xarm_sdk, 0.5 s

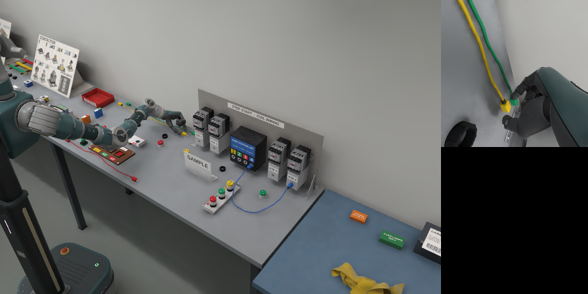R 696 -366 27, -17 -69 -71, 97 -24 -1, 18, tips 15 24 124, 15 70 125, 7 44 74, -10 41 66, -21 39 59. Base. Camera -807 -1310 1255, 72 34 -61, 42 -91 -2
arm.set_servo_cartesian([695.5, -365.6, 26.7, -179.4, 45.0, 76.7])
arm.set_gripper_position(163)
arm.move_thumb(14.8, 23.6, 124.3)
arm.move_index(15.2, 70.3, 125.5)
arm.move_middle(6.6, 43.7, 74.1)
arm.move_ring(-9.9, 40.5, 66.3)
arm.move_little(-21.4, 38.8, 59.5)
base.move(0.0, 0.0, 0.0)

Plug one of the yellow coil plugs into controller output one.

arm.set_servo_cartesian([697.9, -370.7, 17.4, -179.0, 44.7, 77.0])
arm.move_thumb(14.9, 23.4, 124.3)
arm.move_index(15.0, 69.9, 125.5)
arm.move_ring(-9.9, 40.6, 66.4)
arm.move_little(-20.9, 39.0, 59.2)
